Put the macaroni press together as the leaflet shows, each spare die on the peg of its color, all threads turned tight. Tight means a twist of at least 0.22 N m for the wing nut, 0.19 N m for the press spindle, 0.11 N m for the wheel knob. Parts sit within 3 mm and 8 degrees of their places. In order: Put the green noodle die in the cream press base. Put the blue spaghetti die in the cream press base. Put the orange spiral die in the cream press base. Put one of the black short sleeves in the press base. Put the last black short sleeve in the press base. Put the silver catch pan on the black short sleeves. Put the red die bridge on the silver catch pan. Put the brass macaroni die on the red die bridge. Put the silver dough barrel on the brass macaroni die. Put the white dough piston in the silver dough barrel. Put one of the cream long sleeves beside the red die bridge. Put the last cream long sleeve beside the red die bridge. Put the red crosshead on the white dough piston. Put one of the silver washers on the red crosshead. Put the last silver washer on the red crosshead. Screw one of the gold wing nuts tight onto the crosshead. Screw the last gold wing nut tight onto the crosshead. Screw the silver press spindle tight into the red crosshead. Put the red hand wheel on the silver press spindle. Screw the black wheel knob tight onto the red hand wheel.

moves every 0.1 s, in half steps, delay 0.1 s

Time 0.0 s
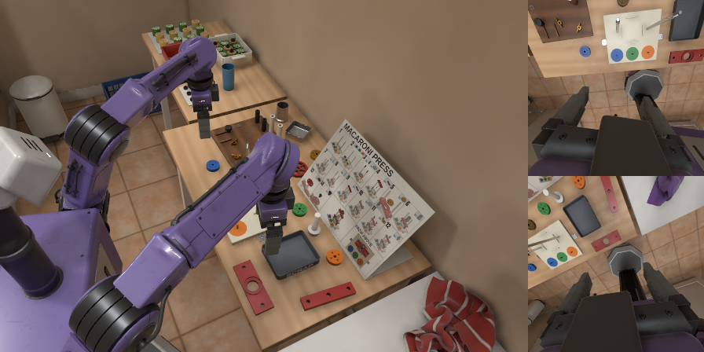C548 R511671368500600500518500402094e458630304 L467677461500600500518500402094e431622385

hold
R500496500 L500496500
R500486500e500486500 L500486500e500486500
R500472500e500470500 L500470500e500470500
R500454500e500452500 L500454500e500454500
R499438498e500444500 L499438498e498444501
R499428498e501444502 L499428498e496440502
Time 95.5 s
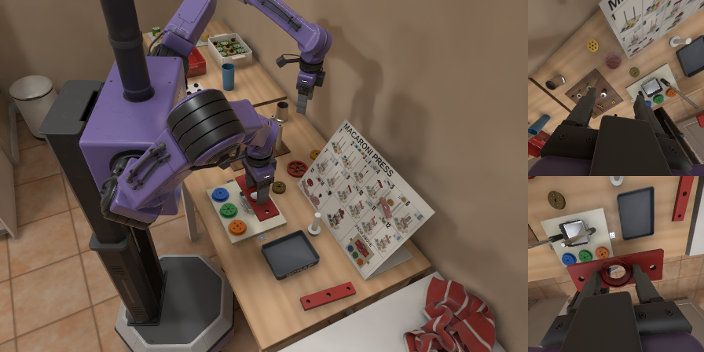C548 R505702419500600499544499410058e485593359 L542685498500600500466500406070e473607541

R500432640
R499446642e511506596
R498476640
R498510627503500501500
R498546593
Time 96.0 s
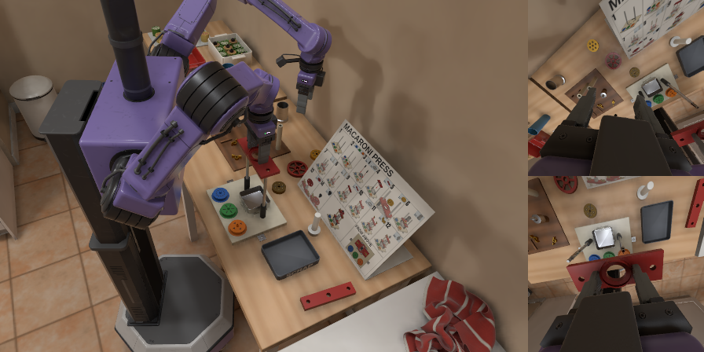C548 R505689448500600499544499410058e485592376 L542685498500600500466500406070e473606541

R500564556
R501554524
R501534506
hold
hold
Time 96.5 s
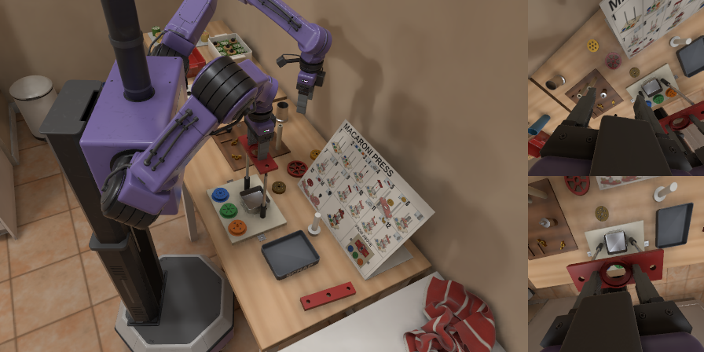C548 R505698458499600500544500410058e489597389 L542685498500600500466500406070e473606541

hold
hold
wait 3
R499498498
R498500496
R498502496
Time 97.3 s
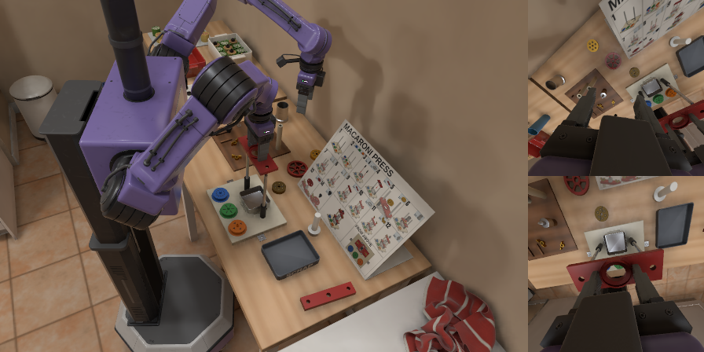C548 R505699457499600500544500410058e489597389 L542685498500600500466500406070e473607541

R499506498499500498500
R499508498
R499510498
R497512499
R498512501
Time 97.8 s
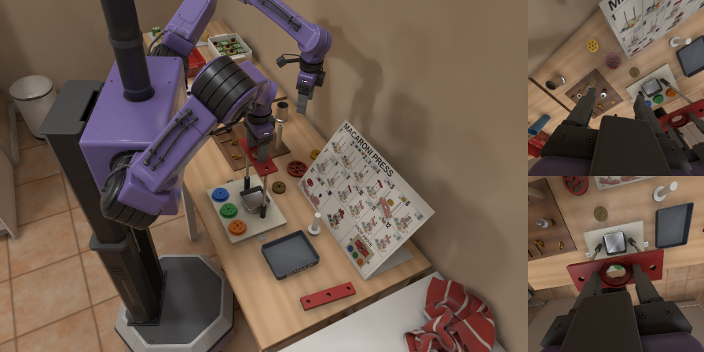C548 R505700457500600500544500410058e489597390 L542685498500600500466500406070e473607541

R498512501
R500512500
R500512500
R499512498
R499512498
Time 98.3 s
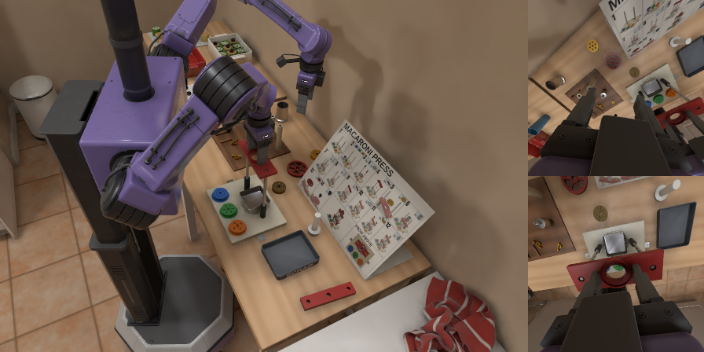C548 R505703457500600500544500410058e489598391 L542685498500600500466500406070e473607541

R499512498
R500512500
R500512500e510510502
R500510500e509508500
Re506506499
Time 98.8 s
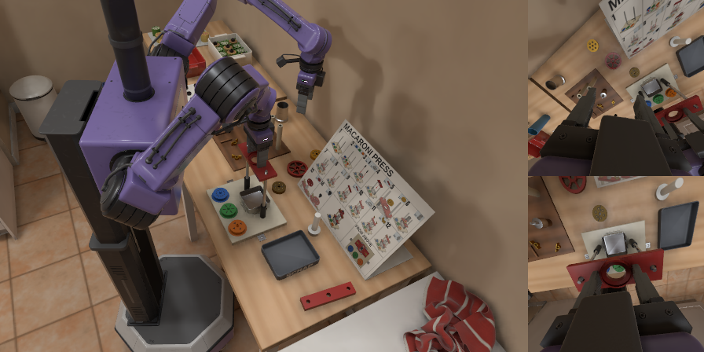C548 R505706457500600500544500410058e490599392 L542685498500600500466500406070e473607541

hold
hold
hold
R500530500
R500560500
R500594500e524544542
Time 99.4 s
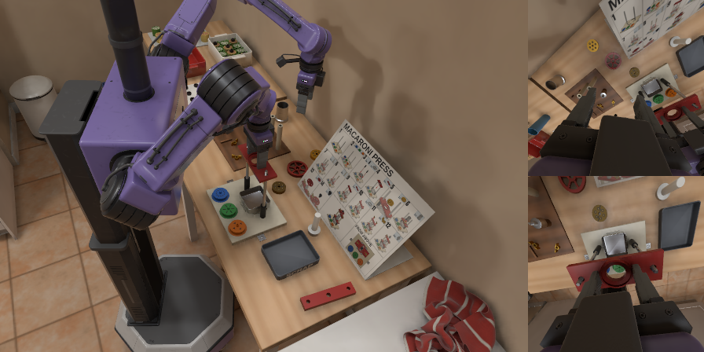C548 R505708457500600500544500410058e491600392 L542685498500600500466500406070e473607541

R500610500e539562536
R500618500e554580526
R497620499e564596514
R499610498e561598505
R497596499e554592499
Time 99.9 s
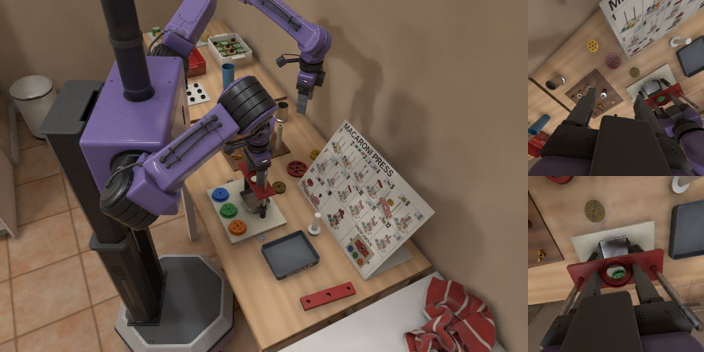C548 R505727457500600499544499410058e498612399 L542685498500600500466500406070e473607541

R497570499e538572496
R497548499e527552495
hold
hold
R500502500
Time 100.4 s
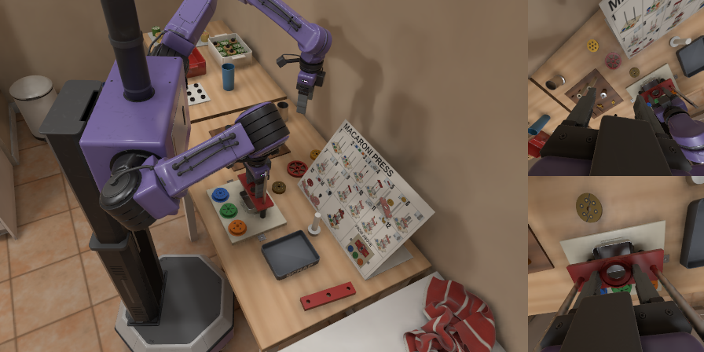C548 R505741457500600500544500410058e506626399 L542685498500600500466500406070e473606541

hold
hold
R500502500500500500510
hold
hold
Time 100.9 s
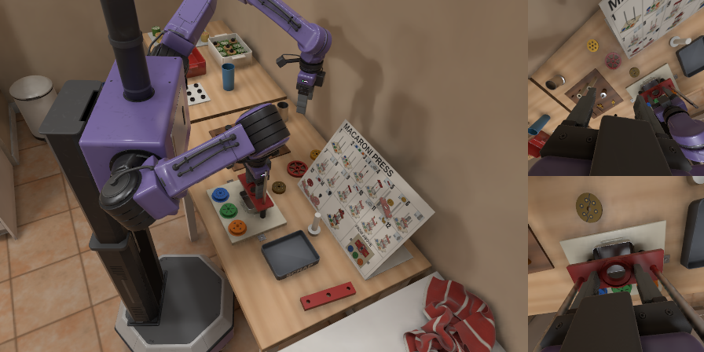C548 R505741457500600500544500410063e506627398 L542685498500600500466500406070e473606541

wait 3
R500470500 L512528510
R500436500 L523558522
R500396500e488440459 L536594535e541544506
R502372499e484430447 L544616542e548556507
R500360500e480430443 L549628547e555564506
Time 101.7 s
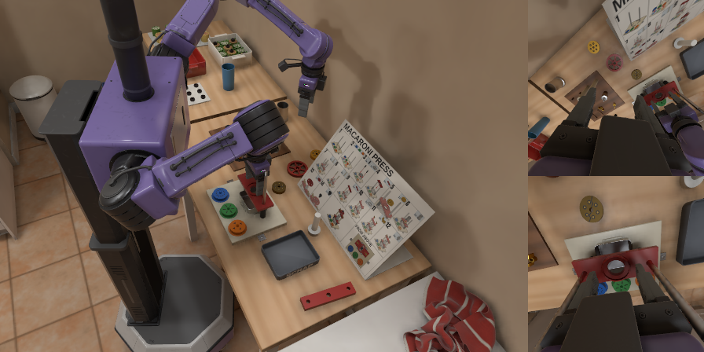C548 R505737457500600500544500410068e505622396 L544689500500600500466500406070e476609541

R502352499e475430443 L550634549e556568500
R505352493e474434441 L550636549e556572496
R517356485498502501500e474442437 L551636550e557576493
R540372468498504501500e481454429 L551636550e555580490
R566392448498508501500 L551638550e555588485
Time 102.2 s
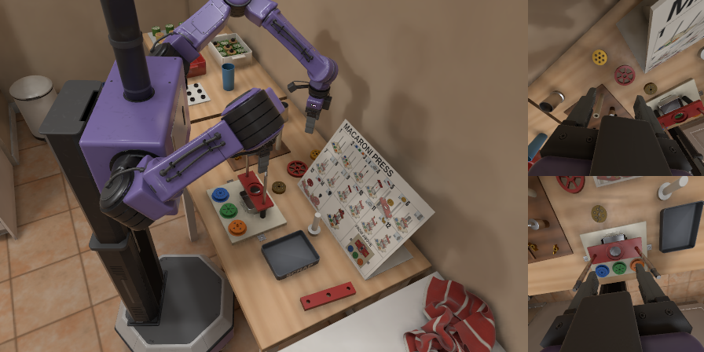C548 R506707456500600500544500410068e501609385 L554716510499600500466500406070e487622541

R590422431501510502500 L551638550501498497500e553590480
R606450418501512502500 L550634549e547596478
R614470412501512502500 L542618539
R617478408498512501500 L531598529
R617480408498514501500 L520564517
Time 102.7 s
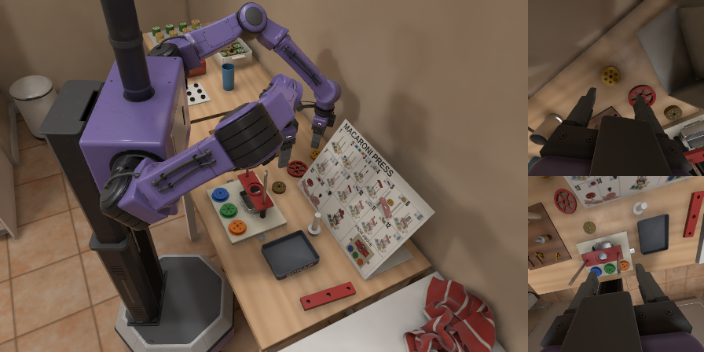C548 R522692444500600501538501408068e500606369 L563742519499600500467500406070e497639537

R616482407497514499472e508520446 L509536509
R616482407499514498500e510524450
R616482407499512498500e511526456
R617482408500512500500e511528465
R614482412500512500500e512528476
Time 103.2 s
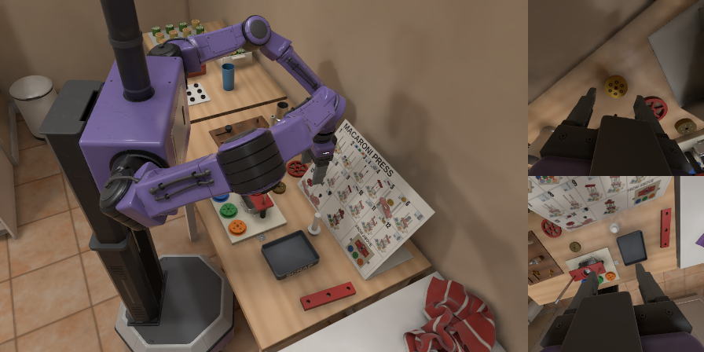C548 R544688427499600500530500405068e502610358 L565750521500600500467500406070e499645535

R601484421500512500500e512526485
R583488435499510498500e511522490
R554492456
hold
hold
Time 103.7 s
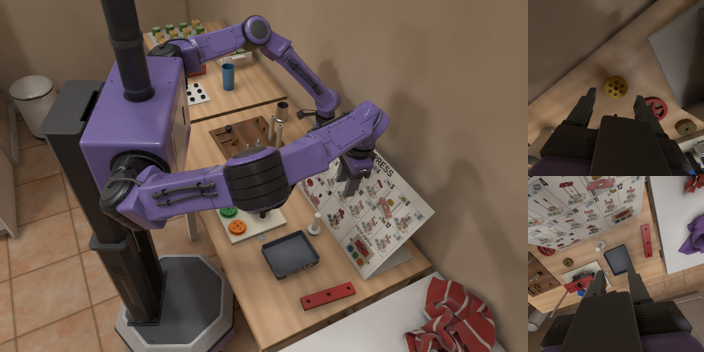C548 R563685412499600501523501403040e504615355 L566750521500600500467500406070e499645535

R502498499
hold
hold
L500520500
L500540500
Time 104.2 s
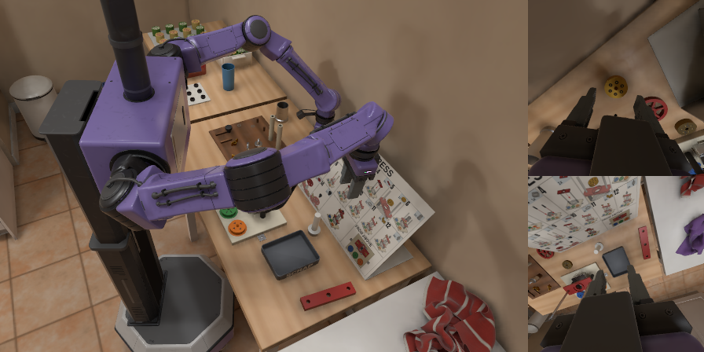C548 R564685411500600500523500403040e504615355 L566750521500600500467500406070e499645535

R500500500 L500554500
L500554500
L500546500
L500536500
L498522501
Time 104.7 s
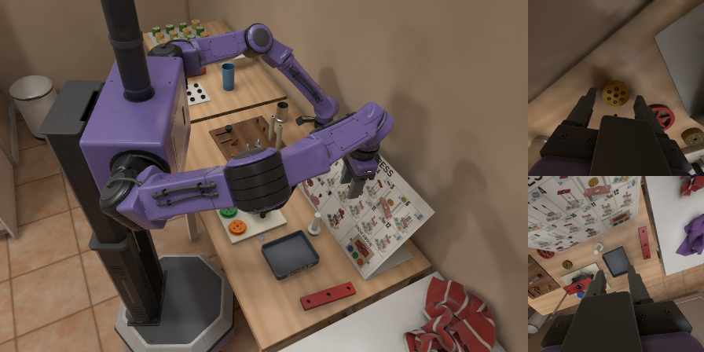C548 R565685411500600500523500403040e504615355 L566759521500600500467500406070e501651533

L500512500500500500500
hold
hold
hold
L500498500500500500460
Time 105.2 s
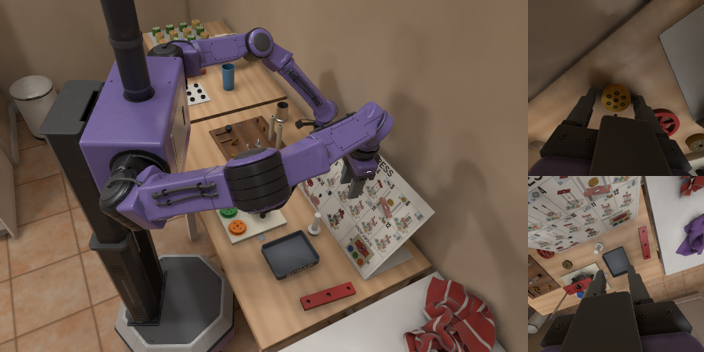C548 R565685411500600500523500403040e504615355 L566762521500600500467500406070e502653532

L500498500500500500460
L500498500500500500460
L500500500500500500490
L500500500500500500490
L500500500500500500490
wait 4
L496468497
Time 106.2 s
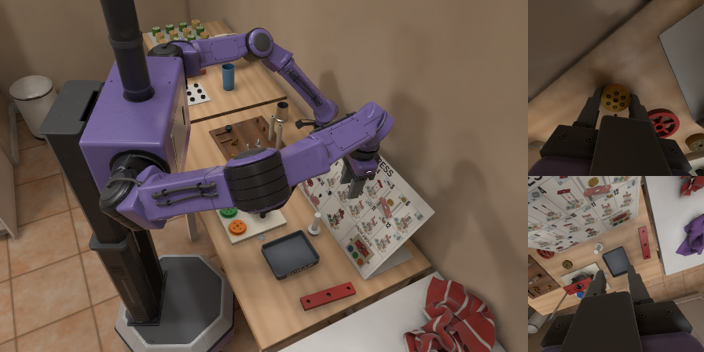C548 R565685411500600500523500403040e504615355 L566762521500600500467500406050e502653532

L491436491e483452524
L475406473
L454392450
L434394428
L420398415
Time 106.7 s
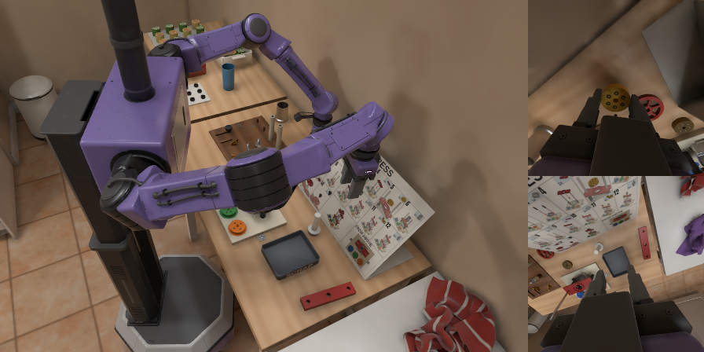C548 R565685412500600500523500403040e504615355 L563751518500600500467500406050e499644535

L414406412
L410410409e465412502
L409418405e467420497
L404426401e472428490
L400442396e481434476
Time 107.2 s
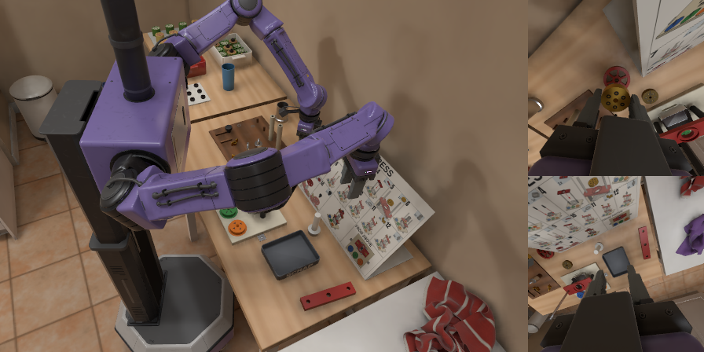C548 R565685411500600500523500403040e504615355 L546732500500600500467500406050e492625537

L398458393e489440465
L394480390e503450449
L394498390e514458436
L394518390e527468421
L397530391e536478407
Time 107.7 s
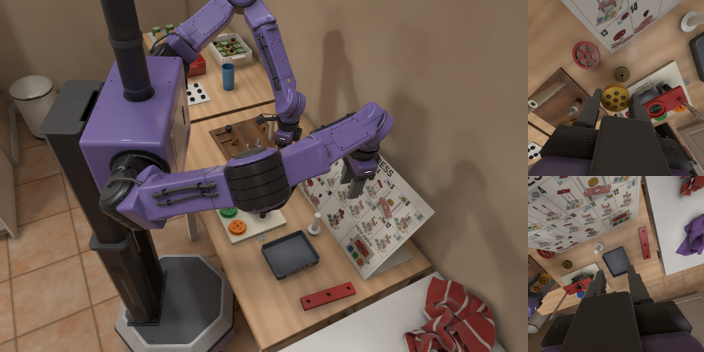C548 R565685411500600500523500403040e504615355 L527726479500600501467501406050e490614530

L395538392e540486394
L400542398e538494386
L419546416e535502394
L439546439e529512413
L464536465
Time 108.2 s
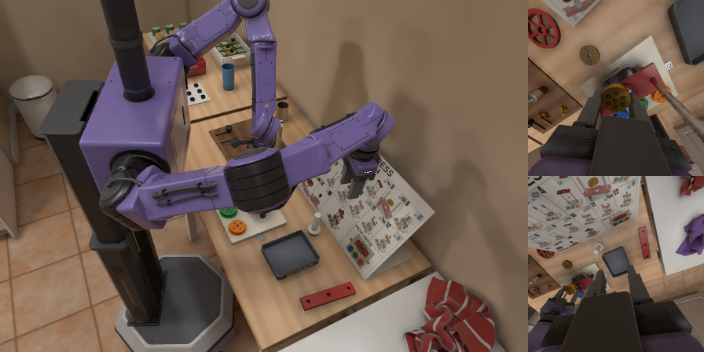C548 R565685411500600500523500403040e504615355 L509733460500600501467501406050e497610510

hold
hold
L497500499
hold
hold
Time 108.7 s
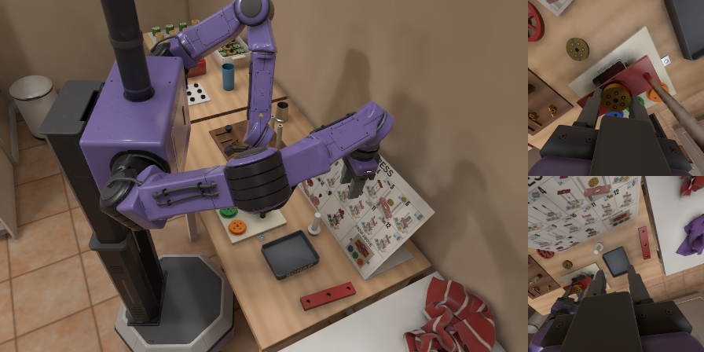C548 R565685411500600500523500403040e504615355 L505737457500600500467500406050e500612503

hold
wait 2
L500502500
L500504500501500502500
L500508500
L500510500
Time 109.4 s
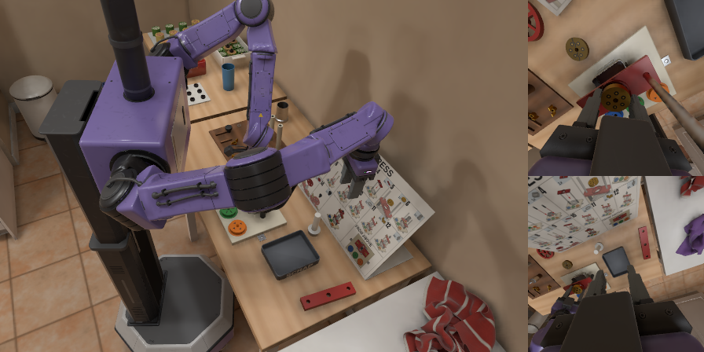C548 R565685411500600500523500403040e504615355 L505737457499600500467500406050e500612503

L500512500
L500512500
L498510501
hold
hold
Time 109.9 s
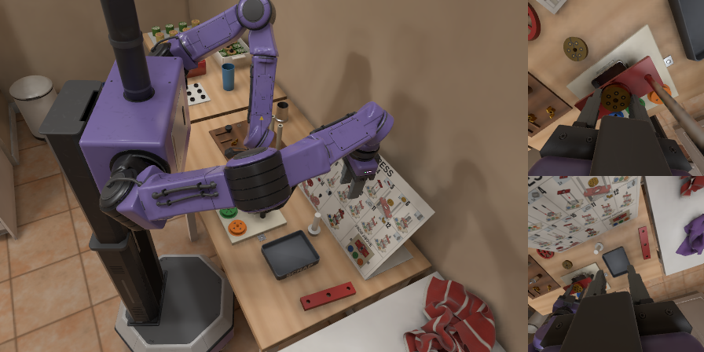C548 R565685411500600500523500403040e504615355 L505740457499600501467500406050e501614502

L500500500
hold
hold
L500502500500500500510
hold
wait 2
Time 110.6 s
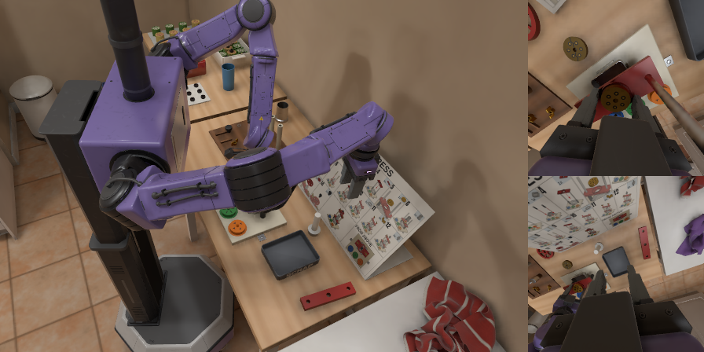C548 R564685411500600500523500403040e504615355 L505740457499600501467500406060e501614502

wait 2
L502470504
L507446514e473470543
L522434547e461466581
L536444583e455478609
L550458614e448492626
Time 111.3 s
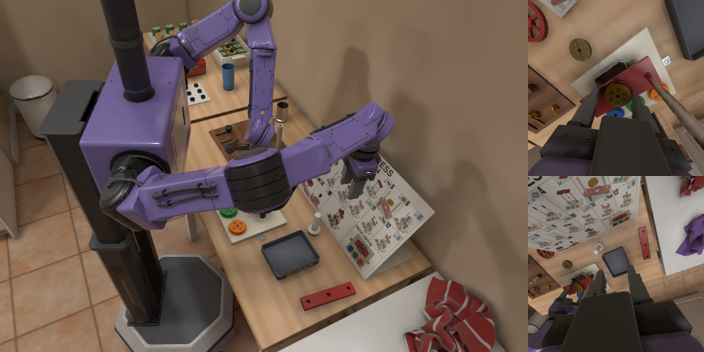C548 R565685411500600500523500403040e504615355 L506736458499600501467500406060e498611506

L555468629e442502629
L557470633e436508621
L557472633e432514613
L557472633e431518603
L554474636502500499500e431524594
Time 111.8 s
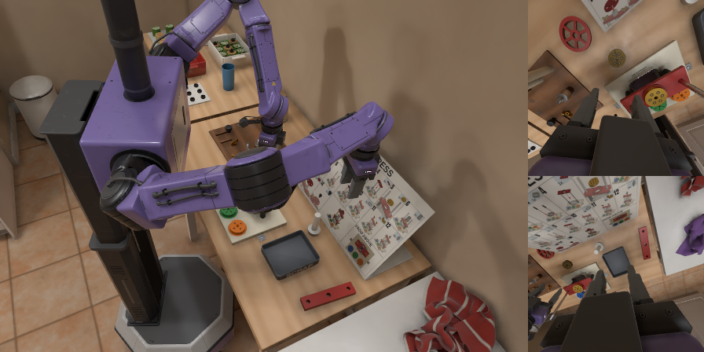C548 R565685412500600500523500403040e504615355 L517727482499600500467500406060e487610531

L552480640e432526582
L548484642e435530574
L543490644e437534566
L537496645502500499515e441538560
L531502648e444540553
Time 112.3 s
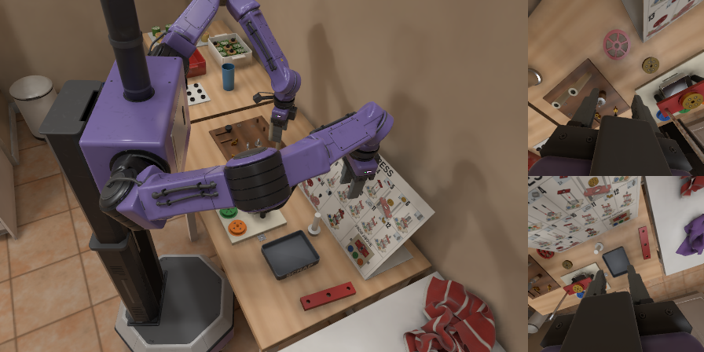C548 R565685411500600500523500403040e504615355 L526723508499600500467499406060e474616547

L525508649e449544549
L520512649e455546543
L514518650e459548539
L510522650e463546533
L507526649e469546527
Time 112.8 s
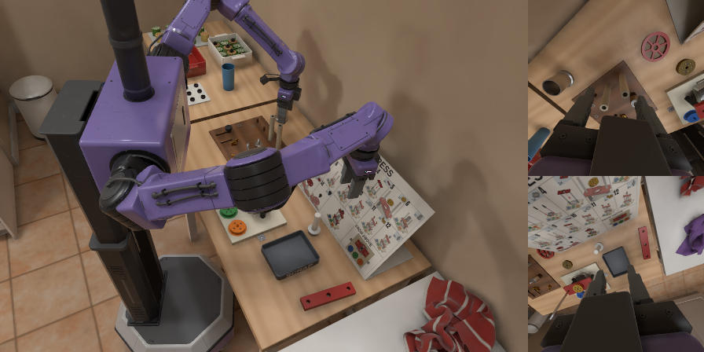C548 R565685411500600500523500403040e504615355 L531724533500600500466499406075e464624557

L505526650e476548524
L504528648e485548519
L503534647
L502540636
L502552605
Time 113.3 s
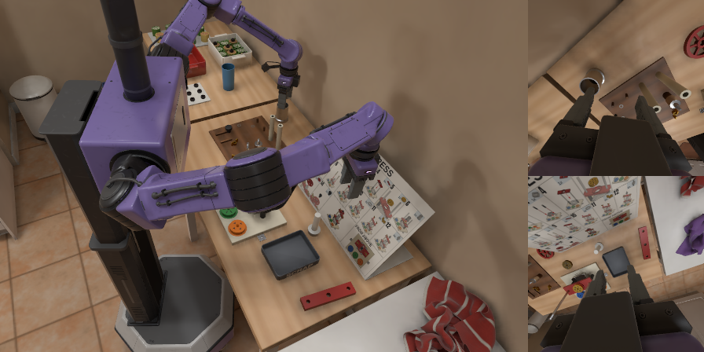C548 R564685411500600500523500403040e504615355 L532729564500600500466499406075e459634562

L503560568
L501550533
hold
hold
hold
